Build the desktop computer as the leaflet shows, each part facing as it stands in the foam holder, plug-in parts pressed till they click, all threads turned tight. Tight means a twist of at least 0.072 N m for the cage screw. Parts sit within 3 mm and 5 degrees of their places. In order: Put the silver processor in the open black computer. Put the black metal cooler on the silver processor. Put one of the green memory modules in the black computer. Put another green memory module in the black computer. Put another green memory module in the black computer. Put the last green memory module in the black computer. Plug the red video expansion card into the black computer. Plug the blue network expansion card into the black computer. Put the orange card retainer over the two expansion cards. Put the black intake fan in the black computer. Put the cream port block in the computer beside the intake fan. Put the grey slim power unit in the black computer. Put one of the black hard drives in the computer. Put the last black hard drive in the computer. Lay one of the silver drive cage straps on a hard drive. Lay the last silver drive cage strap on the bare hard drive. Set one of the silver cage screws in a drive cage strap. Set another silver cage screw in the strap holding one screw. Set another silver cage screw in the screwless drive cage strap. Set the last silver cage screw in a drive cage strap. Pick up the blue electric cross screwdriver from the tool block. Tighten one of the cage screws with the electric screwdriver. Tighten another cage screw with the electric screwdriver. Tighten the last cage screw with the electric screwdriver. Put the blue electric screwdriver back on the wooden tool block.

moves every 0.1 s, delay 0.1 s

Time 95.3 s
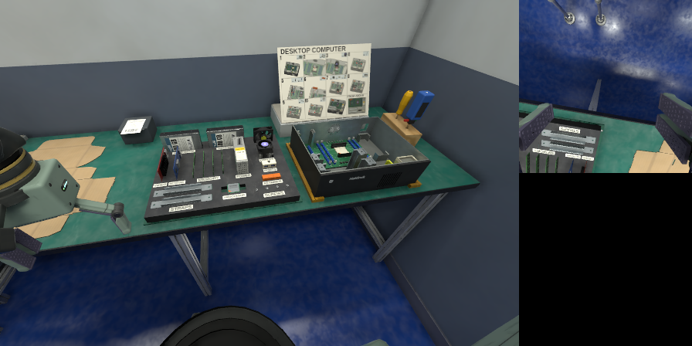C544 R425577291500600500407500464120e415547207

hold
B502498499
B505493496
B511485491
B516478486
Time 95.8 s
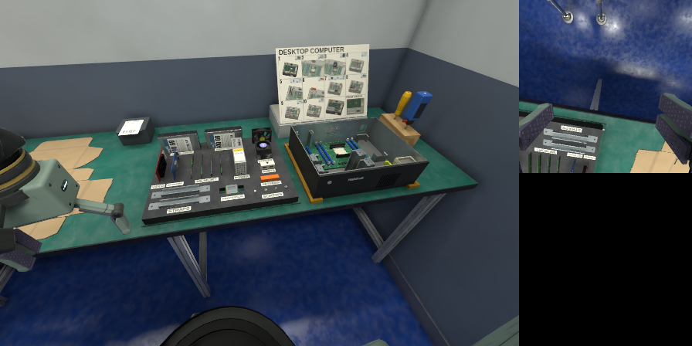C544 R425577292500600500407500464120e415547206

B521471482
B524467480
B528462478
B529460476
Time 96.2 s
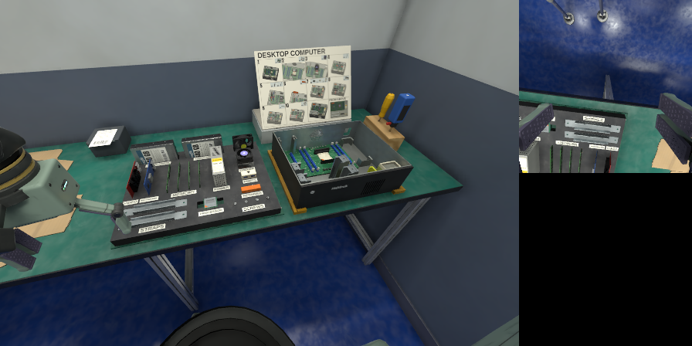C544 R425577292500600500407500464120e414547204

B530459475
B529460475
B528461476
B525465479
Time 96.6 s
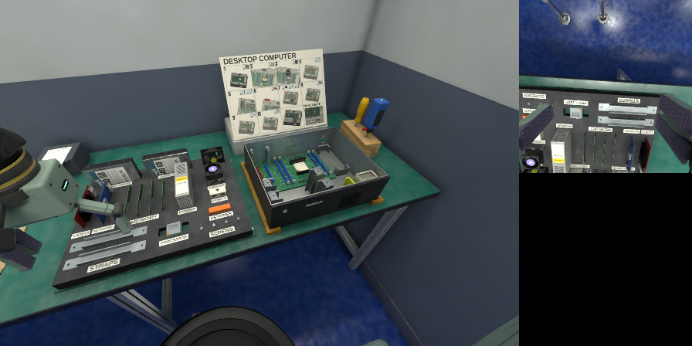C544 R425577292500600500407500464120e414547204

B522470482
B518476485
B513482489
B508489493
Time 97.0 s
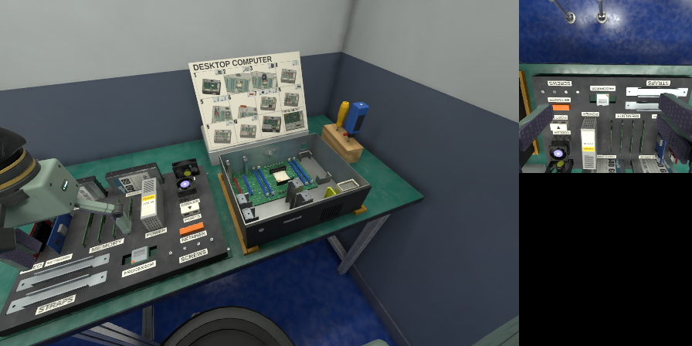C544 R425577291500600500407500464120e414546205

hold
hold
R499499500500503500500e502496500 B500500500
R500498501500507500500e504493499
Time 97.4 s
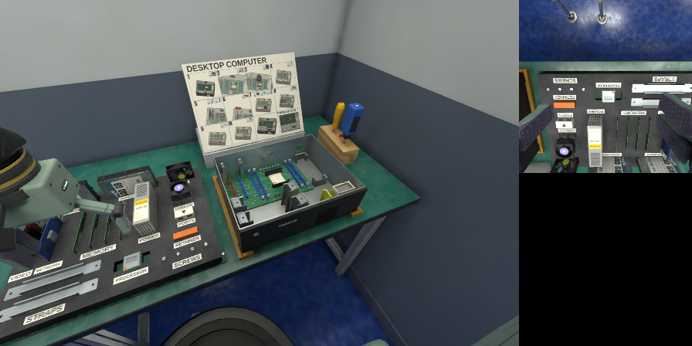C544 R425577292500600500406500465120e415547207

R500500502500512500500e504493499
R498502502500516500500
R497504502500519500500
R498505503500519500500e497504502
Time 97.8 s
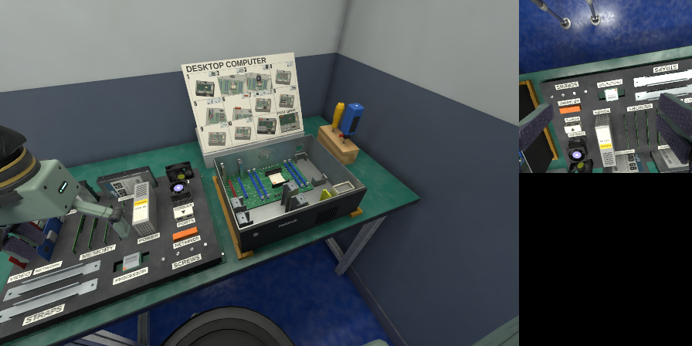C544 R424578292500600500401500483120e416545207

R499506503500519500500e502496500
R499506503500519500500e500499500
R498507503500519500500e497504502
R498507503500519500500e501498500
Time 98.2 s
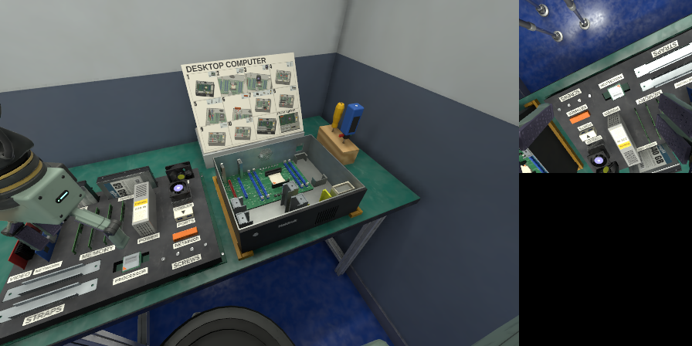C544 R424580294500600500401500512120e415546208

R499507503500519500500
R499506503500519500500e496506502
R498507503500519500500e496506502
R498507502500518501500e502497498
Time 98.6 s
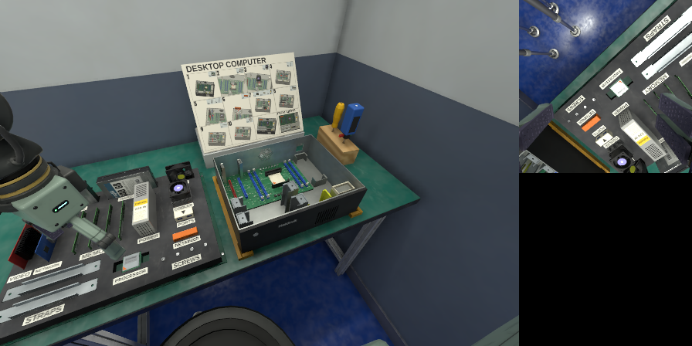C544 R423583295500600500408500540120e414548209

R498507502500519500500e501499498
R498507503500519500500
R498508504501519500500e495509504
R498508503501518500500e501499500
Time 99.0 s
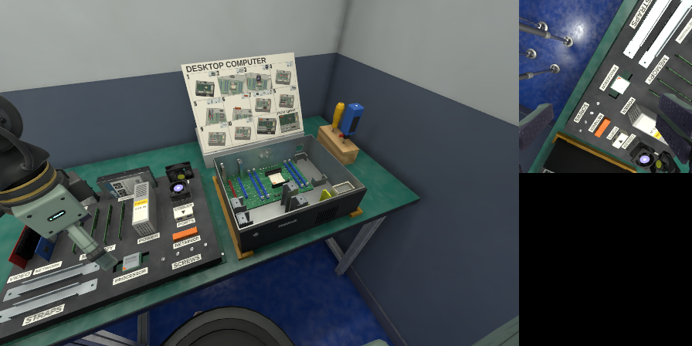C544 R422586296500600500423500564120e413549210

R499507502500519500500e501498499
R499507502500519500460e497506502
R498508503500518500460e494512504
R498508503500518500460e498503502
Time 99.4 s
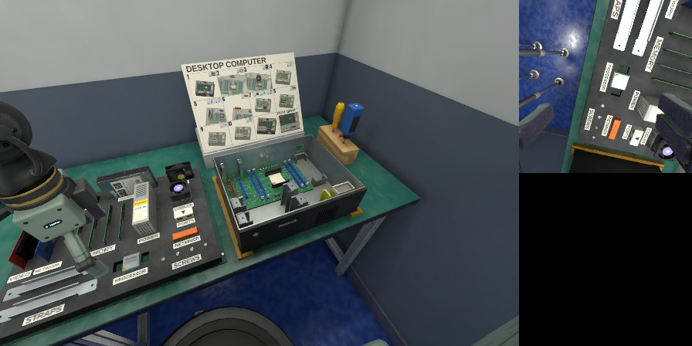C544 R422589297500600500444500583118e413550210

R498507503500519500460e502494500
R498507502500519500460
R498508502500519500460
R498509503500519500460e495510503
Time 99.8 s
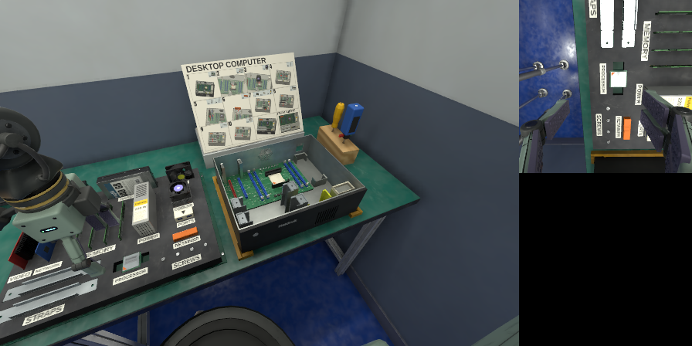C544 R421593298500600500469500595085e412551211

R498508503500519501500e501497500
R499507503500519501500e502494499
R499508503500518500500e498504501
R498509503501519500500e496510502
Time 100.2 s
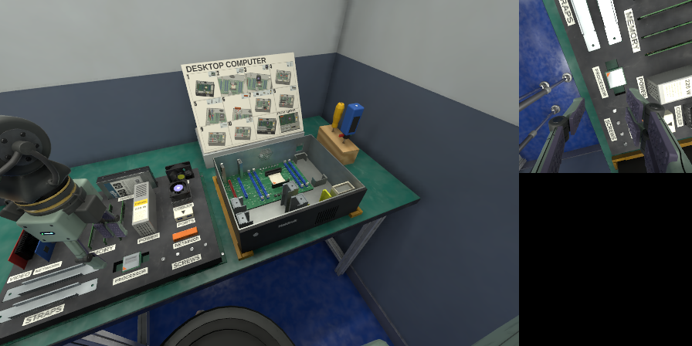C544 R420596300500600500497500600050e411552211

R498509503500519500500
R498508503500519500500e496509503
R498508503500519500500e500500500
R498509502500519500500e502495499
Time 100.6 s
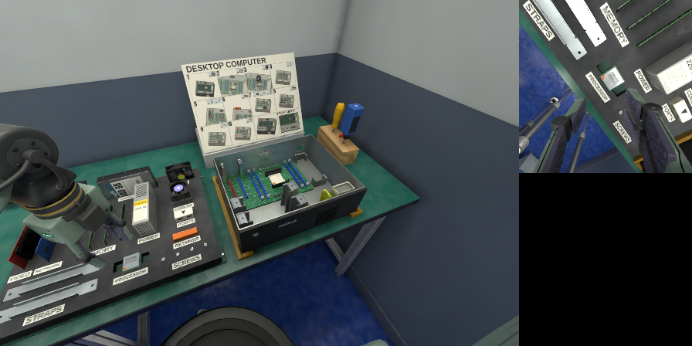C544 R419600301500600500525500597050e409556213

R499509502500519500500e499502501
R499509503500518500500e496510502
R498510503500519500500e496511502
R498510503500519500500
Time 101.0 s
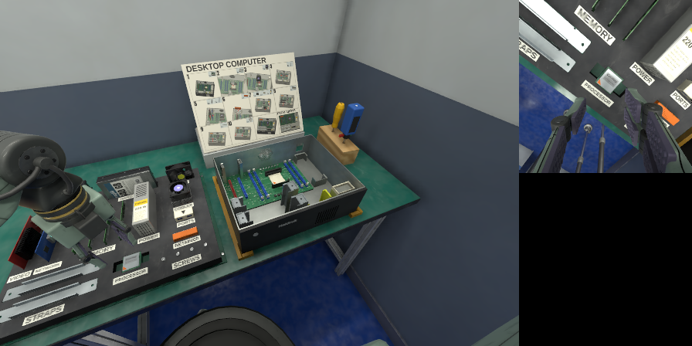C544 R419604302500600500551500586050e409557213

R498510503500519500500
R499511503500519500500
R499512502500518500500
R498512502500518500500e498509500
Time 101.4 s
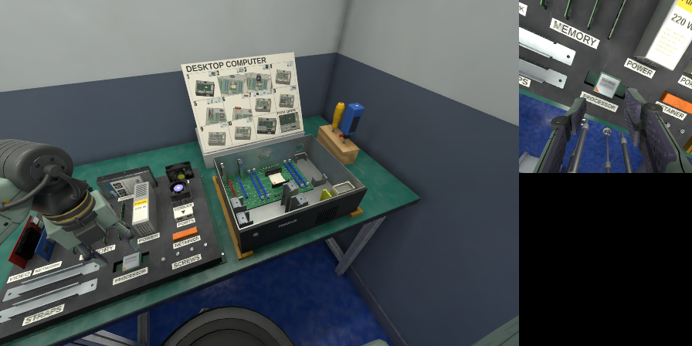C544 R418609303500600500573500568050e407563215

R498512503501517500500
R498512503500517500500
R499512502500514500500
R499512502500512501500
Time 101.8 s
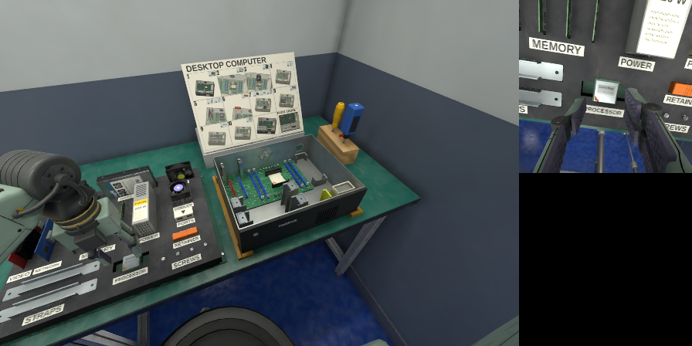C544 R417614304500600500588500547050e406567216

R500513501500509501500
R500513501500506500500
R500509500
hold
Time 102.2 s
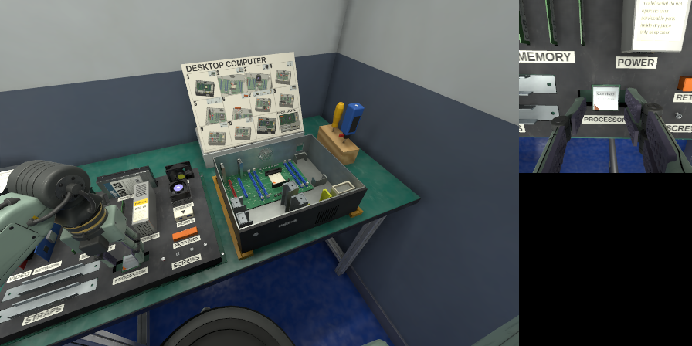C544 R417619305500600500593500536050e405572216

hold
hold
R499503501
R499506501
R500508501500501500500e500500499
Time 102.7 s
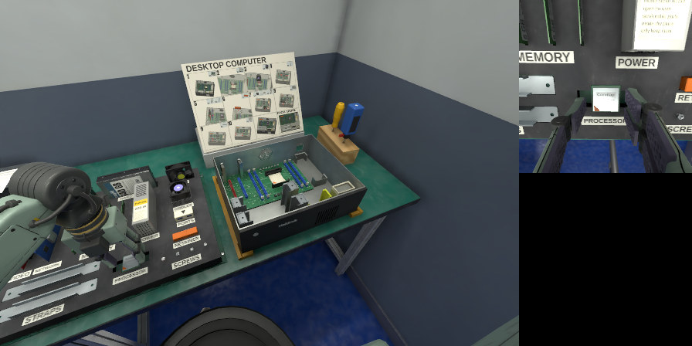C544 R417620305500600500593500537050e405572216

R500508501e500501499
hold
hold
R500500500500500500476
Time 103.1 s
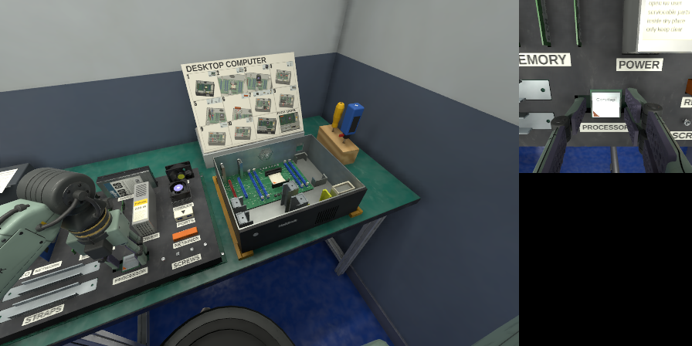C544 R417623305500600500593500536050e405573216

hold
hold
hold
hold
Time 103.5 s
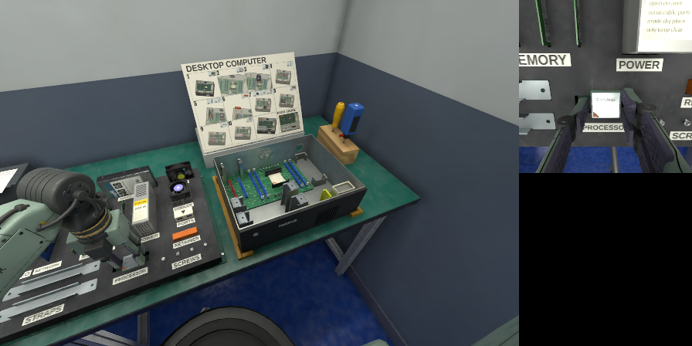C544 R417623305500600500593500536040e405573216

hold
hold
hold
R500494500
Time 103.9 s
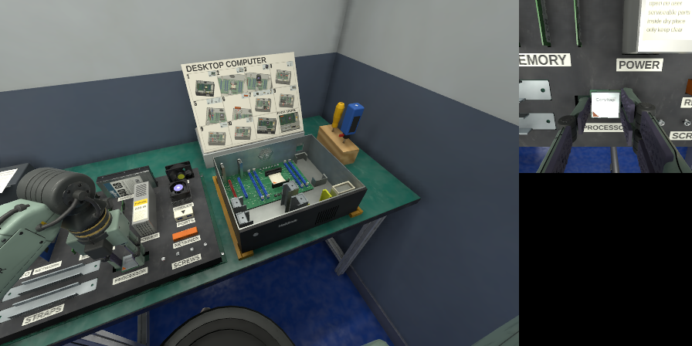C544 R417623305500600500593500536039e405573216

R500486500
R500472500
R500462500e501479503
R500456503e502470504
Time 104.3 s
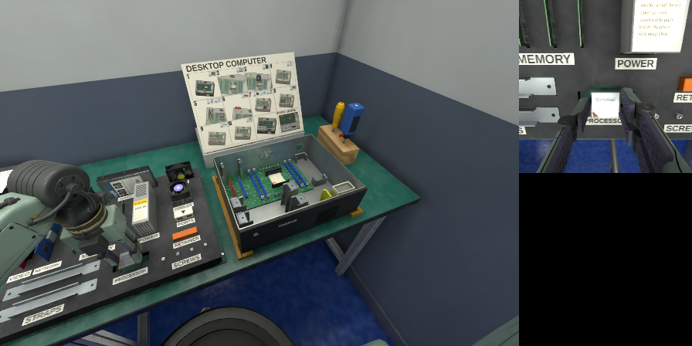C544 R417617305500600500593500536039e405571217

R500457507501499500500e505461505
R499463512506497500500e506471500
R498471517512496500500e505488494
R498477522516495500500
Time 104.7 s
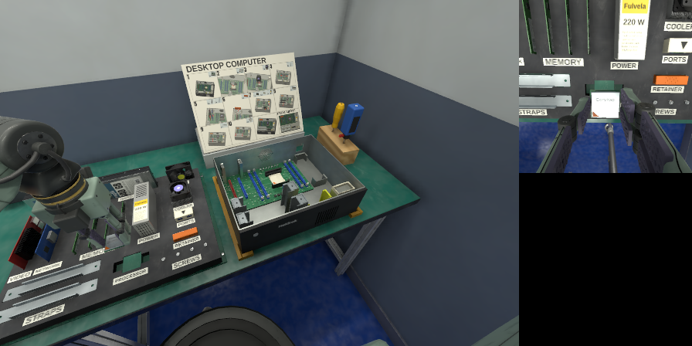C544 R417599308500600504593499537039e407557218

R498479526517494500500
R498480529518493500500
R498482529518494500500e496516502
R498482530518494500500e495518502
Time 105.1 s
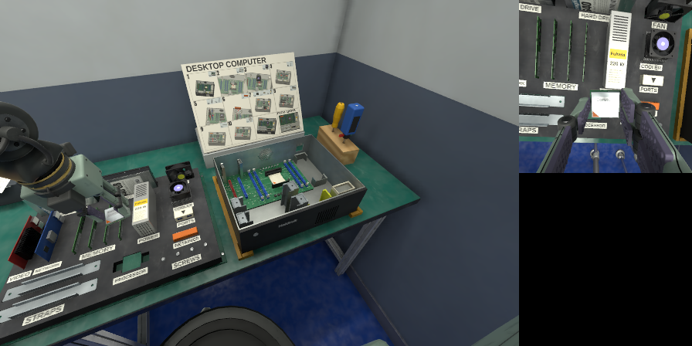C544 R416590318498596527589489544039e407559217

R497482530518494501500e496515502
R497481529518493501500e498510500
R498481529518493500500e498509502
R498481529519494500500e498511502
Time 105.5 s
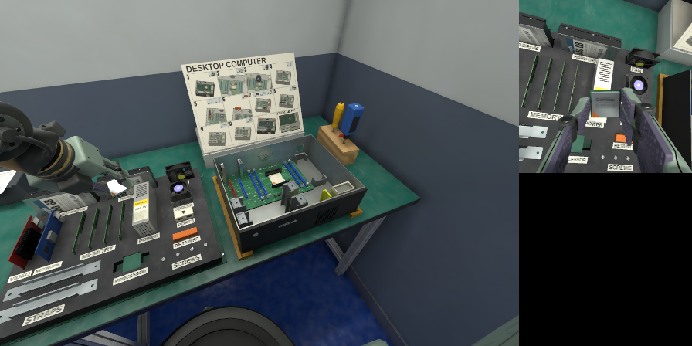C544 R415582331494586550585478548039e405565218

R498481529519494501500
R498482528518494501500
R498481529518494500500
R497481529518493500500
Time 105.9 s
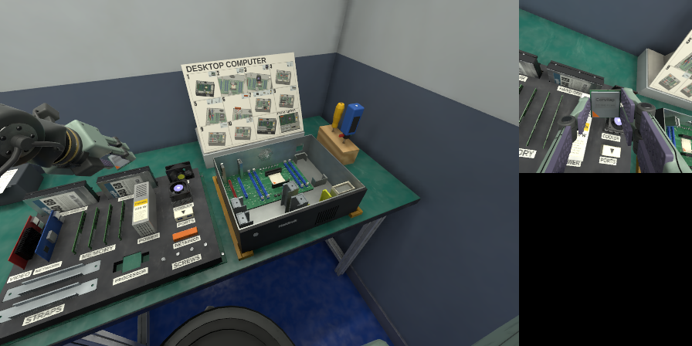C544 R414574343488570570581465548039e404569220

R497481529518493501500e496510510
R498481528518494501500e496511510
R498482527518494500500e496513514
R498486522514495500500e496512513
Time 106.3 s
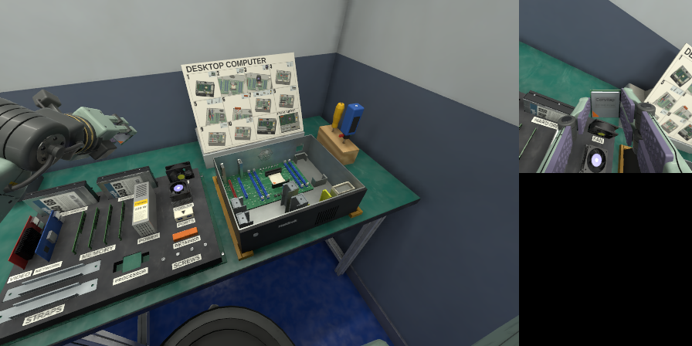C544 R413565356481550584576453545039e402573225

R499490515510497501500e498507510
R500495507505498501500e499504506
R500499502
hold
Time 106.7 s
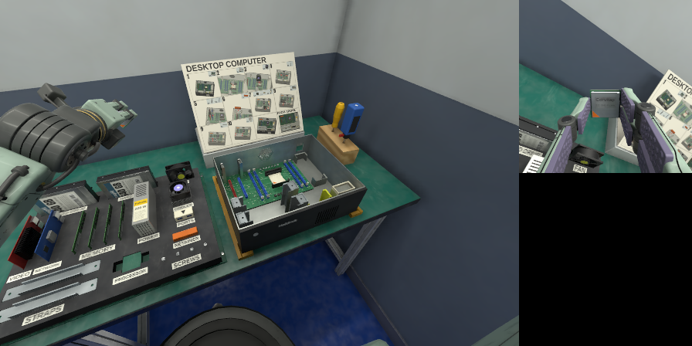C544 R412560363476537590574447541039e401576230

hold
R500496505502501503500
R501490510503502507500
R502483517505503512500
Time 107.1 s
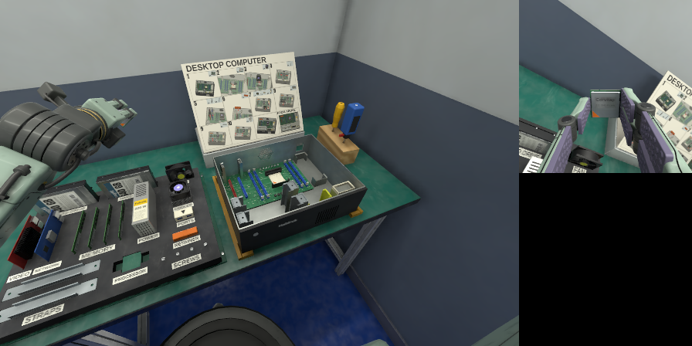C544 R412560364476535590575448541039e401576230

R504477521507504515500
R507476523509505516500
R511475524511506515500
R516474525512507514500
